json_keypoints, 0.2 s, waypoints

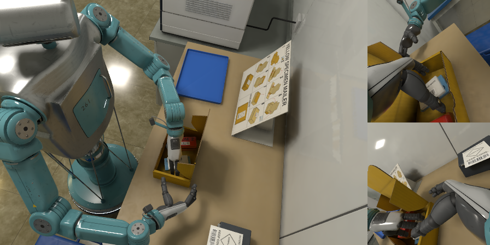R 512 -166 960, -16 97 -17, 96 12 -24, 96, tips 15 -12 123, 22 106 124, 4 106 126. L 459 -59 897, 1 0 -100, -40 92 0, 94, tips 15 8 124, 21 -101 126, 4 -101 125. Base. Camera 546 -470 1843, -8 54 -84, 96 26 7
{"right": {"points": [531.6, -282.9, 980.0, 456.6, -172.9, 973.7, 568.4, -159.6, 945.6], "thumb": [14.9, -12.2, 122.6], "index": [21.5, 105.9, 123.9], "middle": [3.7, 106.4, 125.6]}, "left": {"points": [457.7, -59.2, 1016.6, 436.3, -6.8, 896.4, 481.4, -111.4, 896.7], "thumb": [15.0, 7.8, 124.3], "index": [21.3, -101.1, 125.6], "middle": [3.8, -101.2, 125.4]}, "base": [0.0, 0.0, 0.000]}

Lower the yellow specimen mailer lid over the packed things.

{"right": {"points": [531.4, -283.1, 980.4, 456.4, -173.1, 974.0, 568.2, -159.7, 946.0], "thumb": [15.0, -12.4, 122.6], "index": [21.5, 106.0, 123.8], "middle": [3.8, 106.3, 125.7]}, "left": {"points": [444.0, -45.3, 1055.6, 422.4, 7.3, 935.5, 467.7, -97.3, 935.7], "thumb": [15.0, 8.2, 124.5], "index": [21.2, -100.4, 125.5], "middle": [3.9, -101.4, 125.4]}}
